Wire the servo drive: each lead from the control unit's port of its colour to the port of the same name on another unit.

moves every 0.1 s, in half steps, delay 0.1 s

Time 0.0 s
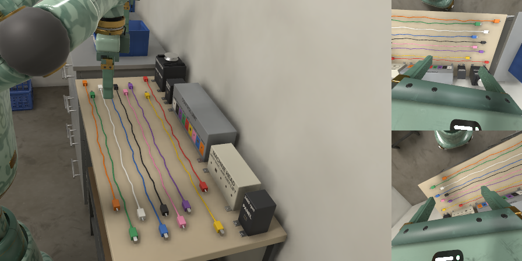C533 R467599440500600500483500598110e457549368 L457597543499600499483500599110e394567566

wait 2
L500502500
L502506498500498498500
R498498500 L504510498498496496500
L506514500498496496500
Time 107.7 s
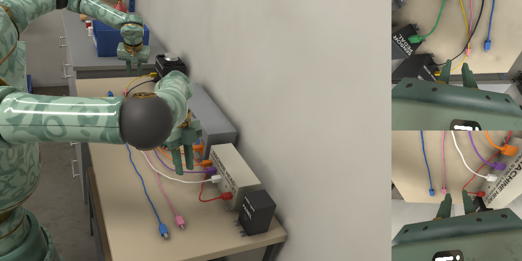C533 R518650429523594476574499568026e495579372 L461653570500595531400500500026e394586572

R503532432500532502500 L469534518500468500500
R502544440500530502500 L475538514500468500500
R503552450500530500500 L479540513500470500500
R502546468500524500500 L485534507500478500500
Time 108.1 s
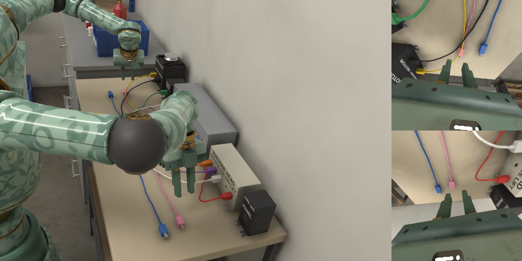C533 R519657414515595472587500548026e494584362 L454660573492595530403499477026e391590573

R499534484500514500500 L492524503500484500500
R496518494500506500500 L496512500
R498506498
hold
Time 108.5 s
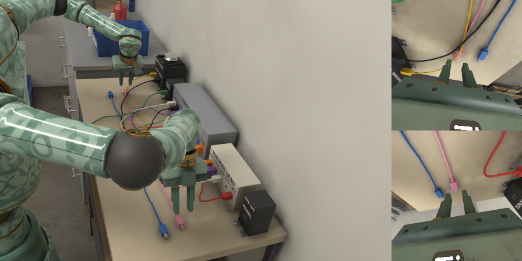C533 R519665410512595471593500537026e494589360 L452666574488595529407499464026e392592573

hold
hold
R494506502 L495500520500508500500
R490512503 L491500538500514500500
R492518503 L489502545500516498500
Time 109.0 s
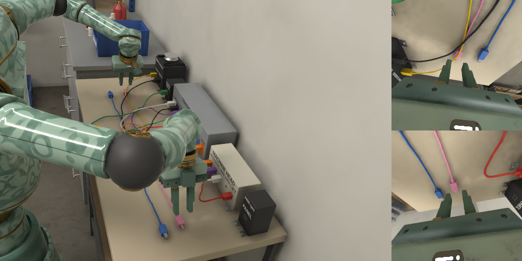C533 R519666410512595471593500537026e494589360 L452666576489595530406499467026e391592573

R498520502 L491508541500516498500
R500522498 L494522530500514500500
R498522498 L497532518502510500500
R498518500 L497532508502506500500
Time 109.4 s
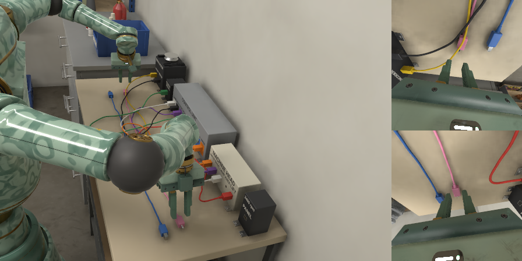C533 R518670410512595471593500537026e494592361 L450669584493595530402500478026e387593574

R498514500 L500526500
L503516484
L506506466
R500498500 L507500458
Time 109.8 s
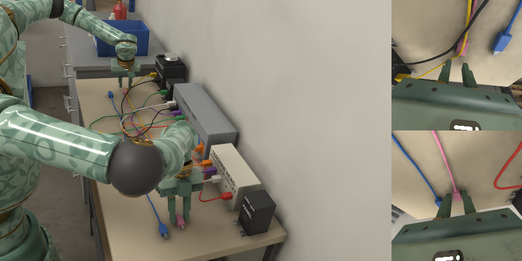C533 R518674410512595471593500537026e494594361 L451674584494595531402500480026e388596574

L505500456
L503500458
R500500498500500500474 L501502460498500502473
L500502472
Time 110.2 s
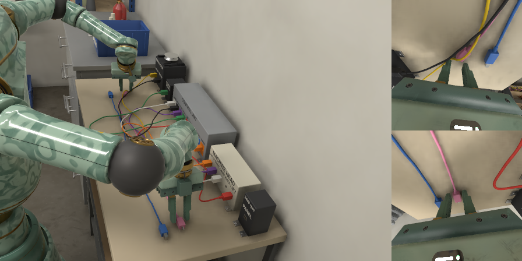C533 R518674410512595471593500537026e494594361 L453674577494595532402501480027e390596573

R498498498
hold
hold
hold
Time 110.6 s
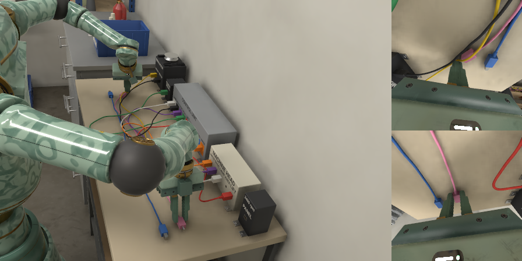C533 R518674410512595471593500537016e494594361 L454674575495594534402502480000e392596573

hold
hold
R496498496
hold
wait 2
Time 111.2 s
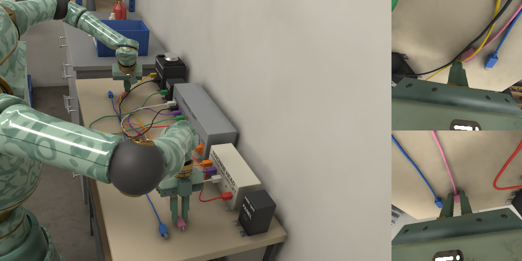C533 R518674410512595471593500537016e494594361 L454674575496594534402502480000e392596573

L487504481494500504526
hold
L487502483
hold
L498482502
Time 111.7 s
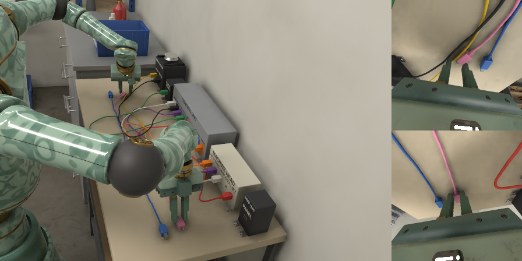C533 R518673410512595471593500537016e494594361 L453674573495595532402501480026e391596573

L500452504498500502500
L498446502
L498470500
hold
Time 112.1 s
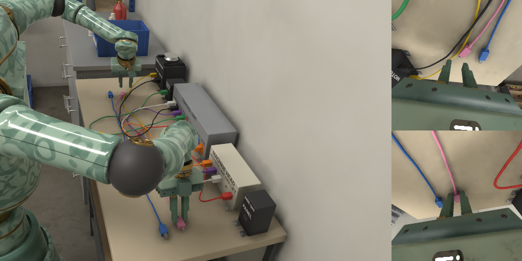C533 R518673410512595471593500537016e494593361 L453667573494595531402500480026e390593573

L500500500
hold
hold
L495498488500514500500
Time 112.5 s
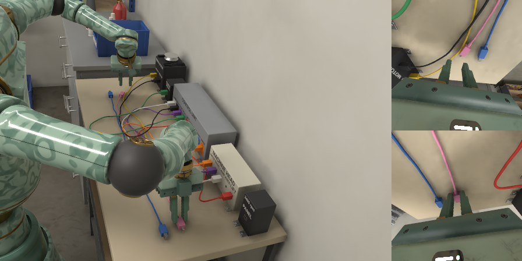C533 R518673410512595471593500537016e494594361 L453666573494595531402500480026e390593573

L492500477500526500500
L490506473500530500500
L490512475500532500500
L493520483500530500500
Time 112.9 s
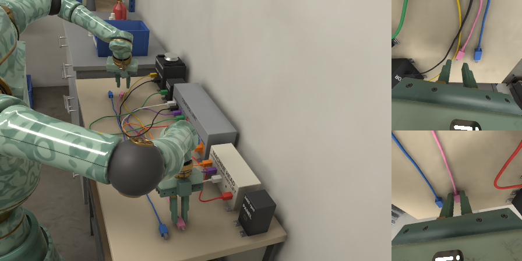C533 R518673410512595471593500537016e494594361 L451667569499595531400500499026e387593574

L497528492500524500500
L498532496500514500500
L500526498
L500514500
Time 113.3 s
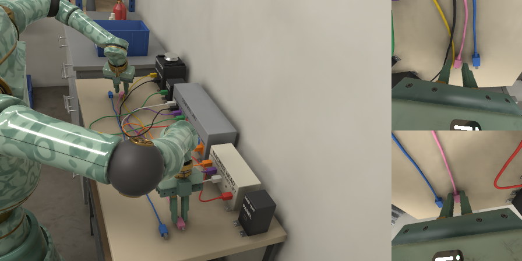C533 R518673410512595471593500537016e494594361 L450673567504595531401500513026e385595574

hold
L498500500
L498500500500500500474
hold
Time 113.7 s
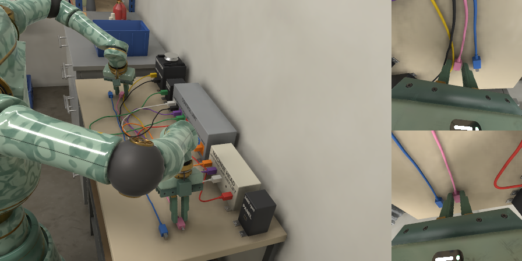C533 R518673410512595471593500537016e494594361 L450674567504595531401500513021e386595574

hold
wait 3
R500486500500494500500 L500482498
R500474500500486500500 L504462494
R502470500500478500500 L511448483500510500500
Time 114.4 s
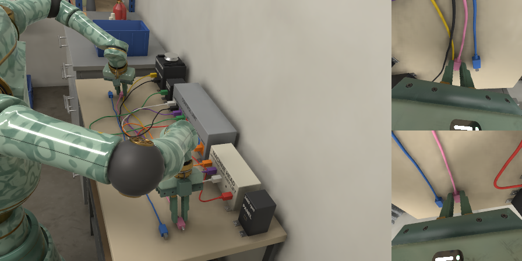C533 R518673410512595471592500539016e494593361 L450673567504595531401500513016e386595574

R504472500500472500500 L520442471500520500500
R504472502500466500500 L529444462500524500500
R506472502500464500500 L535452454500524500500
R508472505500464500500 L540460447500526500500
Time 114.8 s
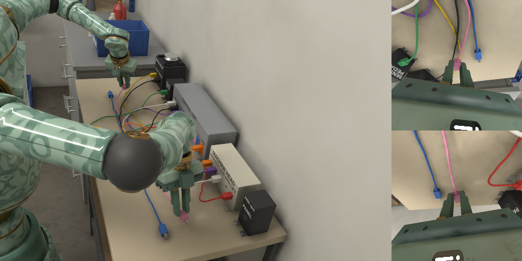C533 R519666410518595474582500557016e493588358 L455661562508595530403500525016e387591574

R510472507500466500500 L542466443500526500500e545476489
R512472507500466500500 L542474441500526500500
R512474507500464500500 L544478439500526500500
R513476509500464500500 L546482439500526500500
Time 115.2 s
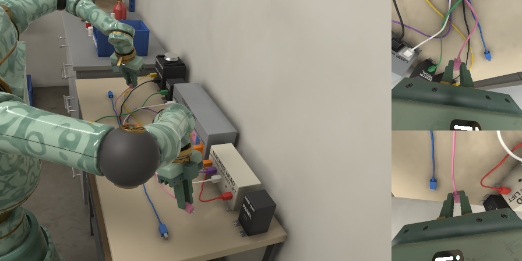C533 R521660411524595480564500577016e492584356 L464654550514595529410500544016e397586571

R517478509500466500500 L546486439498526500500
R519480511500466500500 L548490439498526500500
R521484511502464500500 L546492439500526500500
R525488514502464500500 L546496439500526498500
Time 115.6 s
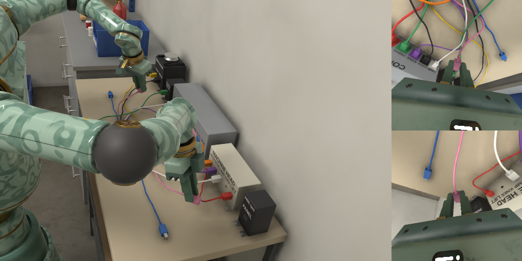C533 R525656414529595486542500591016e491581354 L474651537518595525420500560016e409584567

R525494514500464500500 L548498437500526498500
R525498516500464500500 L548502439500526500500
R525502516500466500500 L548504441500526500500
R525504514500466498500 L550506441498526498500
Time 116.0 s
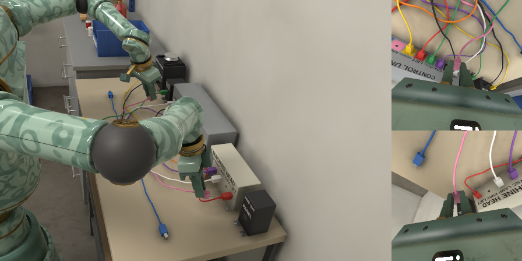C533 R529654416531595494519500598016e491581354 L483651526523595522432500573016e421584560

R523506514502464498500 L550510441498526498500
R523510514502464500500 L550514445500526500500
R521512511500464500500 L550518447500526500500
R519512511500466500500 L547524455500524498500
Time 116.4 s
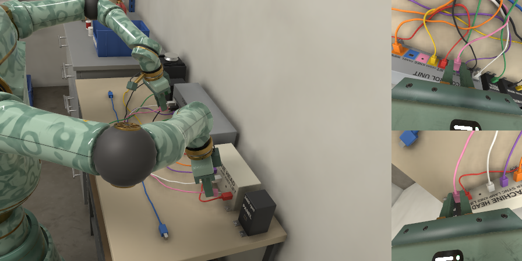C533 R536656420531595504489500599016e491583354 L496654512527595516449500586016e431586551

R517512511500470500500 L542530465500520498500
R513512509500478500500 L533528480500514498500
R512512507500486500500 L522526494
R508506505502492498500 L510514499500502500500
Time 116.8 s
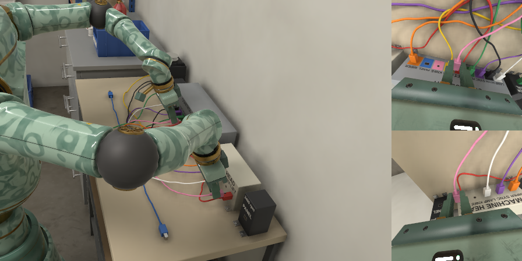C533 R540659422529595510467500594016e492585355 L505660504529595512463500593016e437590544

L502504500
R498498498500500500500
hold
hold
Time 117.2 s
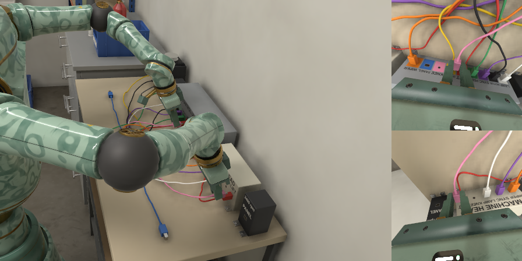C533 R541660423529595512464500593016e492586355 L507662504529595512464500593016e438591543

hold
R498500500
R498500504 L500498496
R491502519500500498500 L507498480
R485506537502500494500 L512500465
